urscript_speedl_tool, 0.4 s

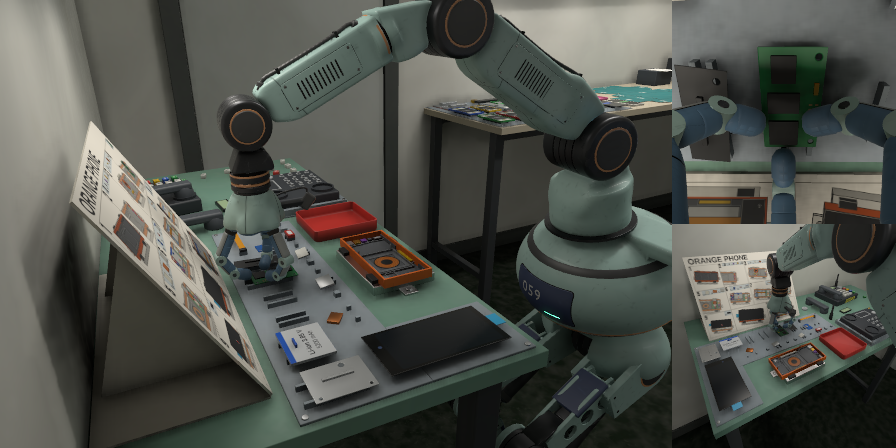R -139 384 721, 0 100 1, -13 1 -99, 29, tips 0 -22 132, 19 11 133, -20 11 132. Base. Camera 394, -2 38 92, 100 4 0

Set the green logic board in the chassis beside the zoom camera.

speedl(in_tool([0.000, 0.000, 0.000, 0.00, 0.00, 0.00]), a=5)
rq_move(226)
set_thumb([0.000, 0.018, 0.000])
set_index([-0.015, -0.010, 0.002])
set_middle([0.014, -0.008, 0.000])
set_base([0.000, 0.000, 0.000])
